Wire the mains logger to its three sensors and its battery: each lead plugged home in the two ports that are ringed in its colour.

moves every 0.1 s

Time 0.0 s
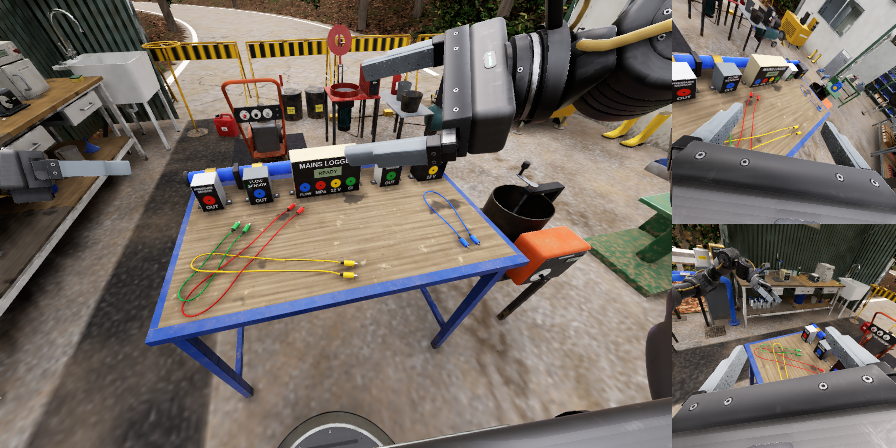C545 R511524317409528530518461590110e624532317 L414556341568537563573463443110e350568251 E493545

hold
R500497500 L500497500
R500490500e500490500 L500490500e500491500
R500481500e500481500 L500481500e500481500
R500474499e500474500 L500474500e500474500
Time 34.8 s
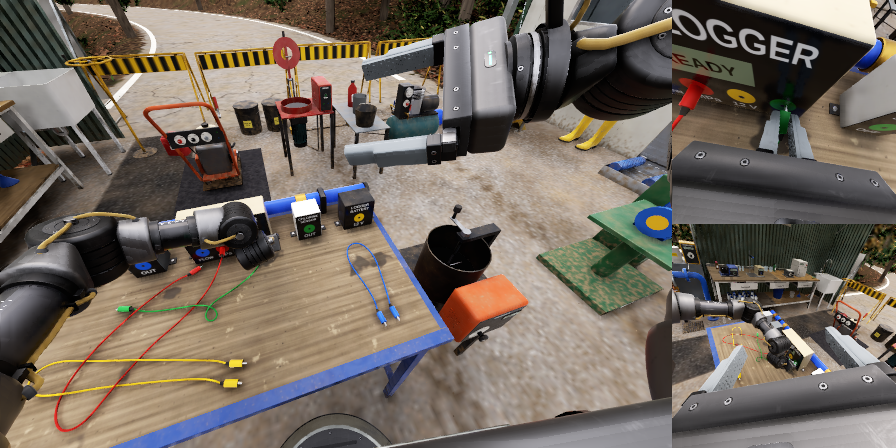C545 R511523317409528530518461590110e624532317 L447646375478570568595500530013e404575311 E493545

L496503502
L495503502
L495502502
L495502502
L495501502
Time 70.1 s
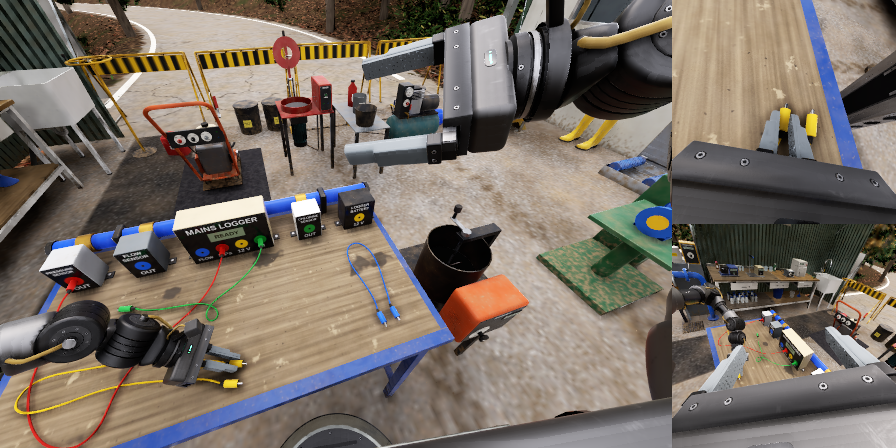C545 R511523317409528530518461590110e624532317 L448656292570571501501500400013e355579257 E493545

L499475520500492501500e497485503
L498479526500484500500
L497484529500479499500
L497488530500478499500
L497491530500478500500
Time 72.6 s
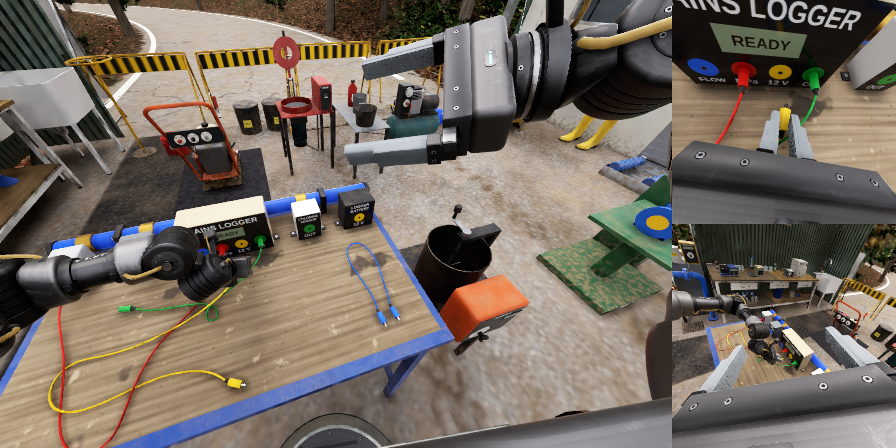C545 R511523317409528530518461590110e624532317 L437643356492572569599500513013e381581294 E493545

L494505522500483500500e532494527
L494505518499489501500e521491519
L495505515499494500500e511492510
L496503510
L498502504500499500500
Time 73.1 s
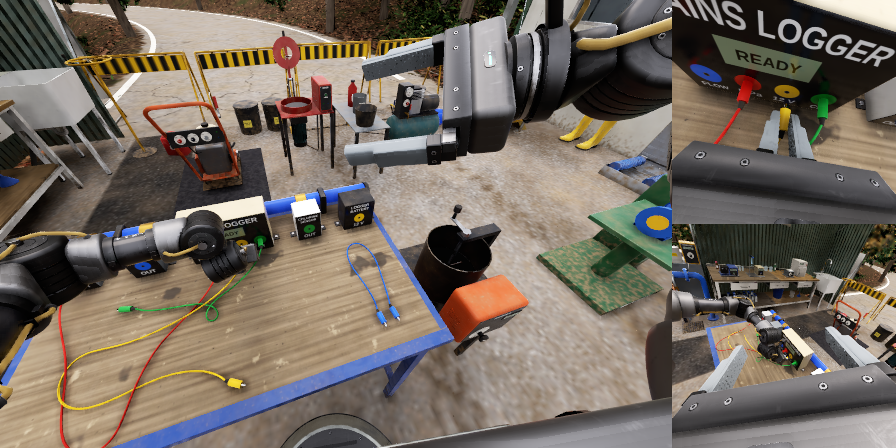C545 R511523317409528530518461590110e624532317 L434646365480572566596500530013e390578302 E493545

hold
hold
L500500500
hold
hold
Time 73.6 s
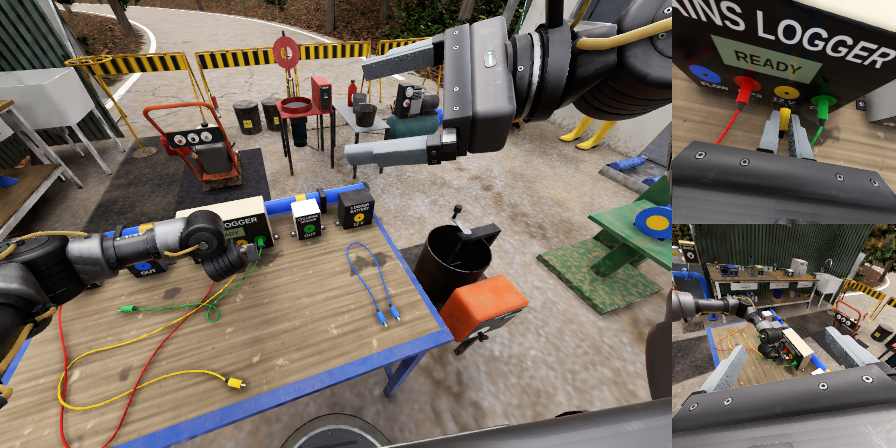C545 R511523317409528530518461590110e624532317 L434646365479572566595500530013e390578302 E493545

L498500502
L497500505
L496500508501500500500
L497500509
L497500509
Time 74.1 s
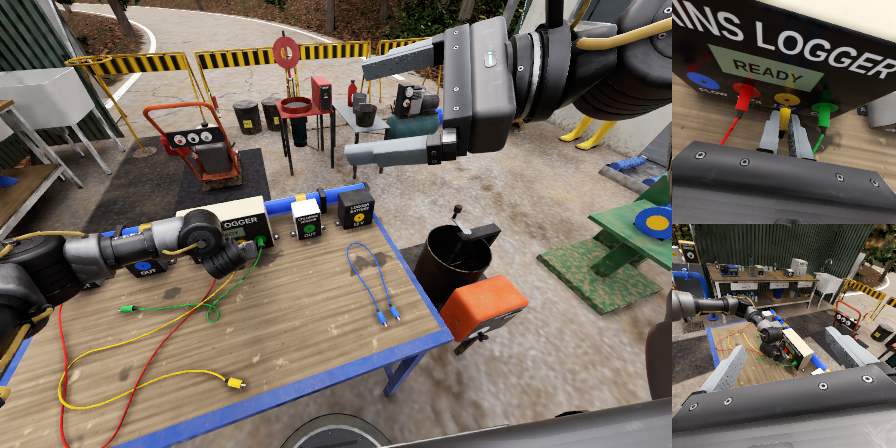C545 R511523317409528530518461590110e624532317 L433646368479572567595500530013e389578302 E493545

L497500510
L497500510
L497499510
L497499510
L497499511
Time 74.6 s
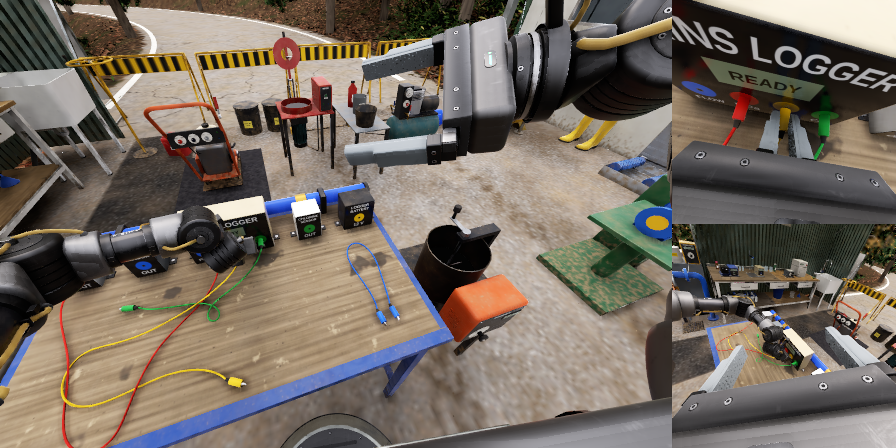C545 R511523317409528530518461590110e624532318 L432646371480573566596500529013e389577303 E493545

hold
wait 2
L499499503
L500499501
L501499499
L501499498
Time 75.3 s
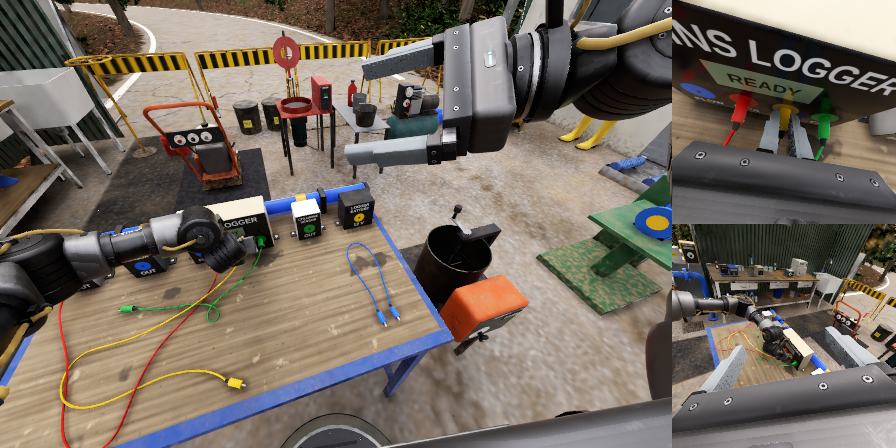C545 R511523317409528530518461590110e624532317 L432646371479572566595500530013e389577302 E493545

hold
hold
L501499498500500500520
hold
hold
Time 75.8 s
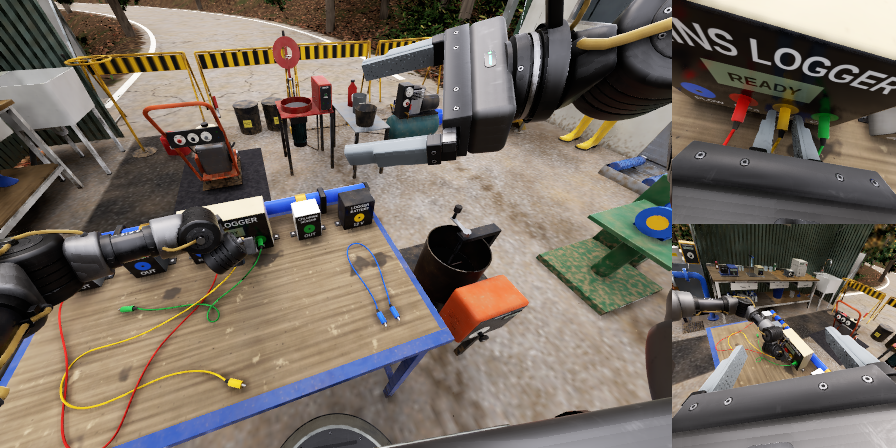C545 R511523317409528530518461590110e624532317 L432646371479572567595500530030e389577302 E493545

hold
hold
hold
L502493494
L505486487
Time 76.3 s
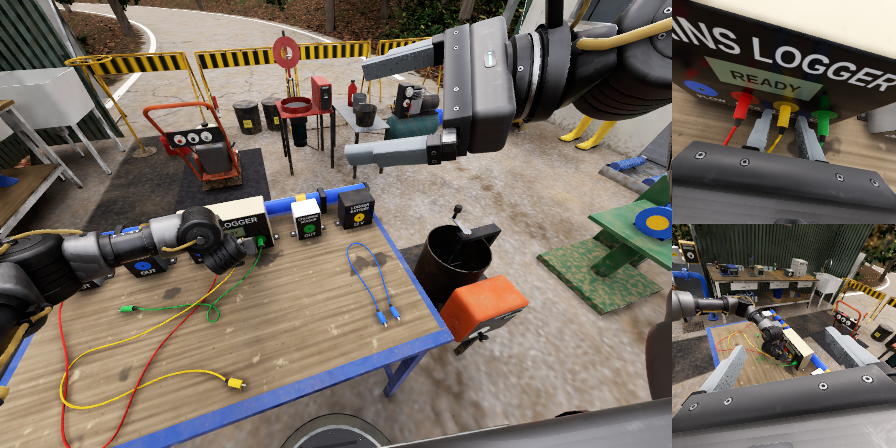C545 R511523317409528530518461590110e624532317 L432645369479572567595500530033e389577302 E493545

L508476479e506481510
L509470474e510465517
L509465473e519445522
L508466474e524432523
L506471477e527433519
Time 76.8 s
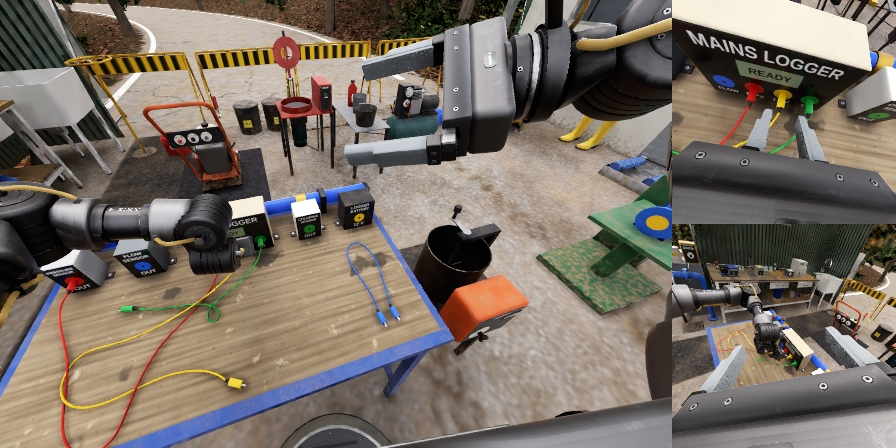C545 R511524317409528530518461590110e624532317 L437630357480571567596499529033e395559309 E493545

L503479482e522447511
L501489489
L499495496
hold
hold
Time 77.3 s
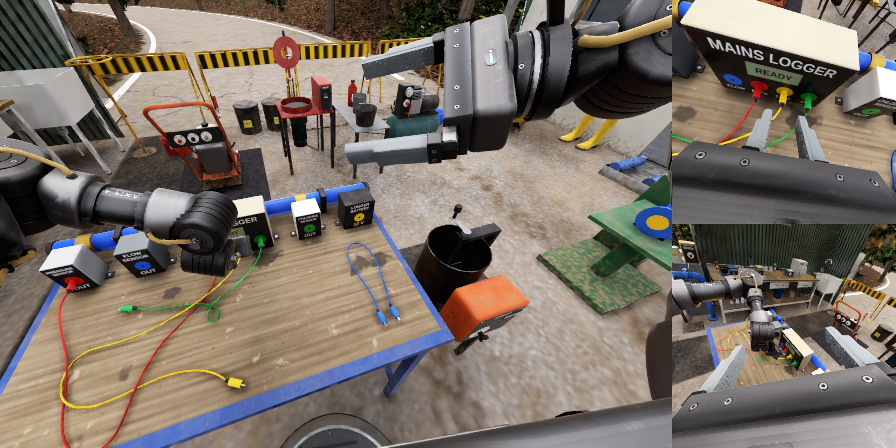C545 R511523317409528530518461590110e624532317 L437626354479572567595500530033e401545312 E493545

hold
B500500496
B500500483
B500500466
R502500500 L502499500 B500500449
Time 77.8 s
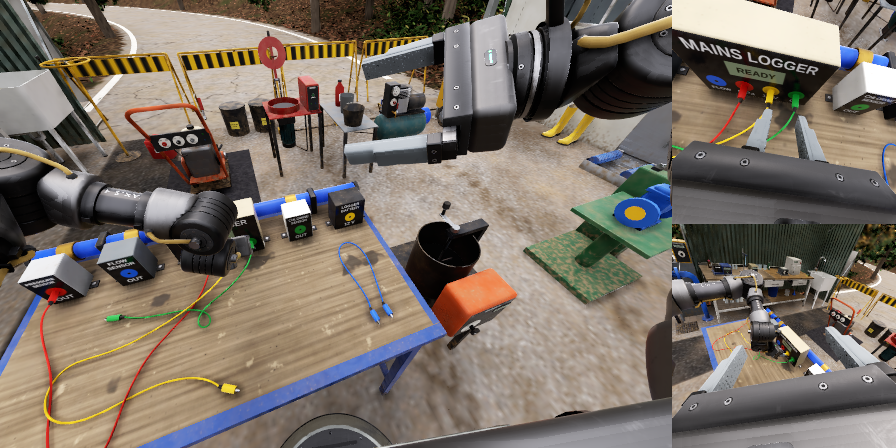C545 R511523317409528530518461590110e623532319 L437626354480572567595500530033e399545310 E493545

L504499501 B500500438
B500500432
R502500499 B500500433
B500500440
B500500450
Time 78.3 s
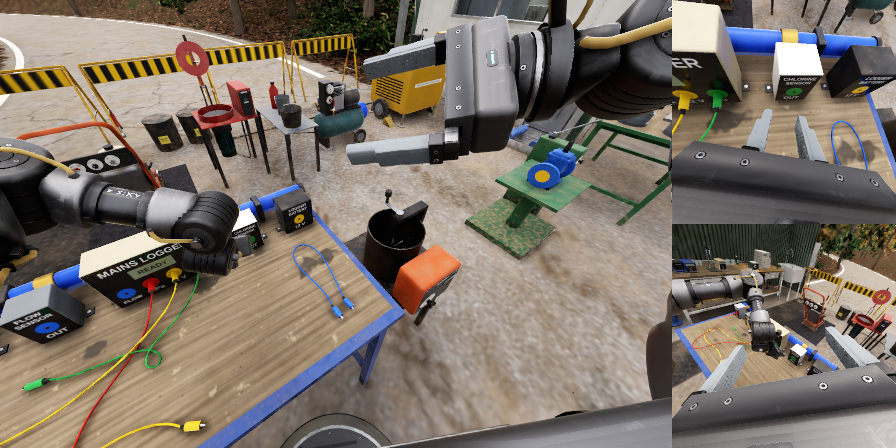C545 R512523317409528530518461590110e622532319 L438626354479572567595500530033e399545310 E493545

B500500466
R498500500 L498500499 B500500484
hold
R496499500
hold
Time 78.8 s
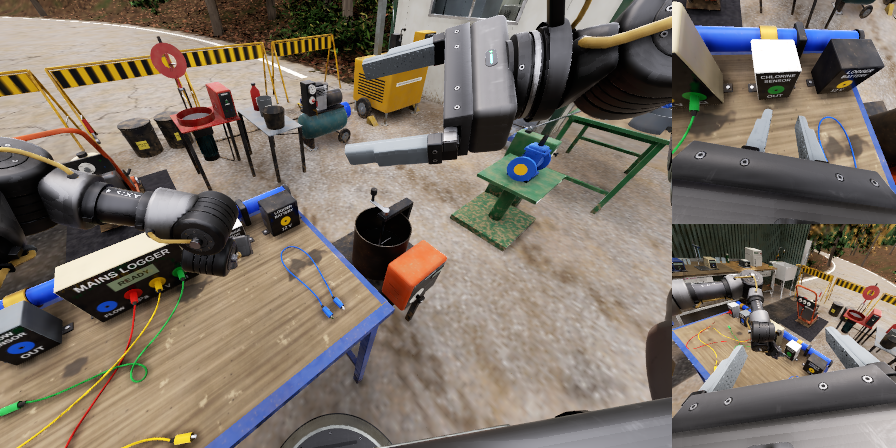C545 R511523317409528530518461590110e625532317 L437626354479572567595500530033e401545312 E493545

hold
hold
hold
hold
hold
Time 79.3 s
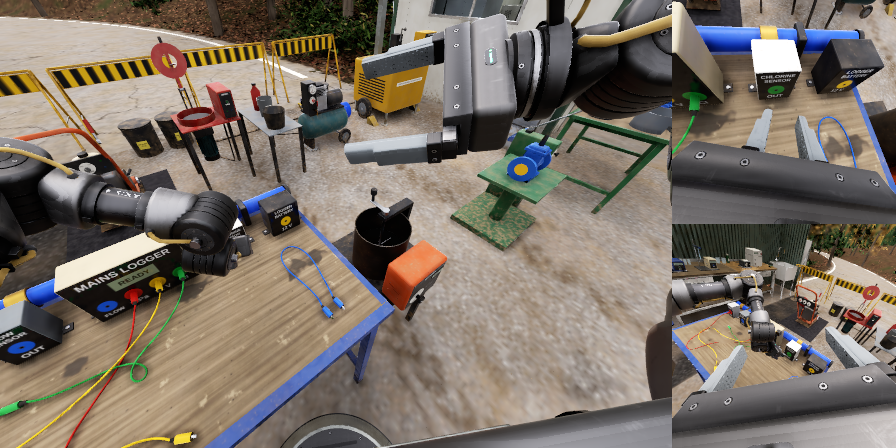C545 R511523317409528530518461590110e624532317 L437626354479572567595500530033e401545312 E493545

E506501
E526503
E556507
E580510
E585510
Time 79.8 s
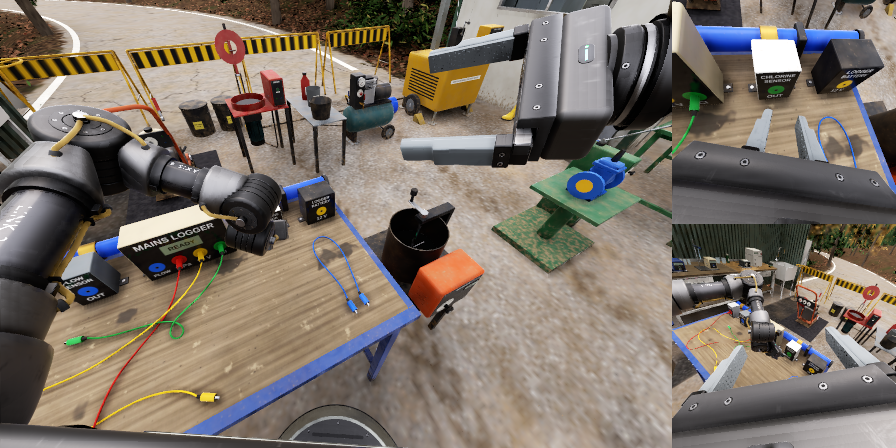C547 R531522314418528550538461584110e641531288 L467625366495572570600500508033e422544334 E506547

E566508
hold
hold
hold
hold
hold
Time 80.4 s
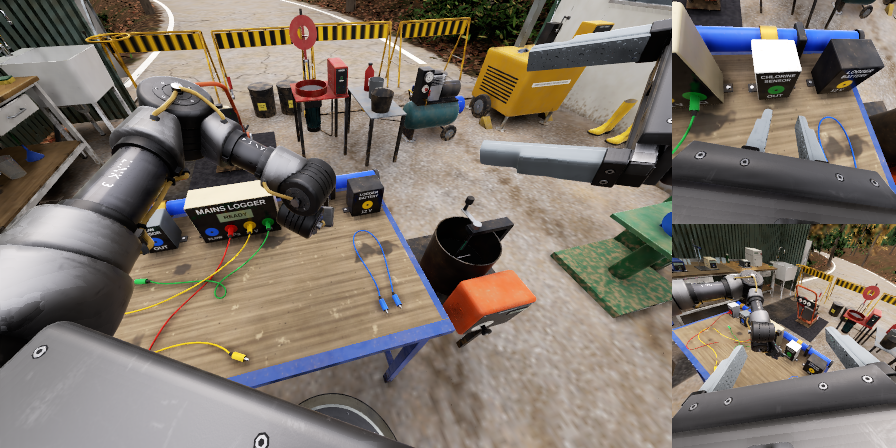C548 R545522308428528564552461576110e649531263 L492625371507572569599500490033e442544347 E516548

hold
L499500499500501500500
L494501492500504500500e492494499
L487502483500509500500e484493499
L480504474500514500500e462503496
L475506468500518500500
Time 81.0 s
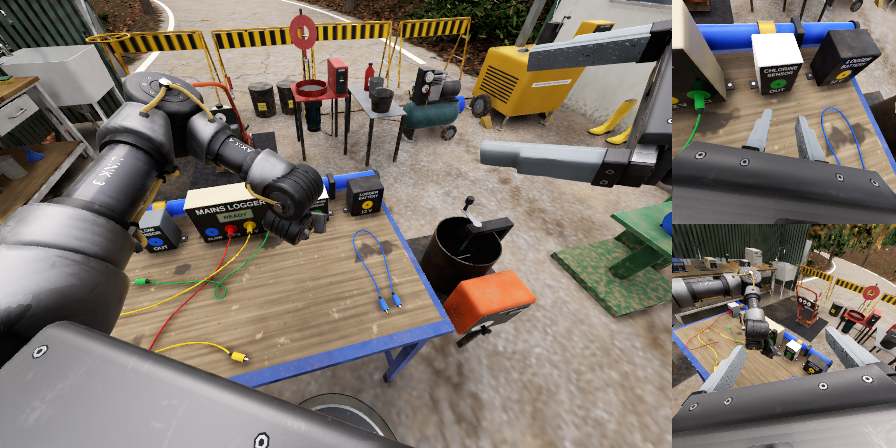C548 R545522308428528564552461576110e649531263 L488625366514572568598500479033e435543347 E516548

L474507466499521500500
L475506466499522500500
L477505467500521499500
L478504468500521499500
L478503470501521500500
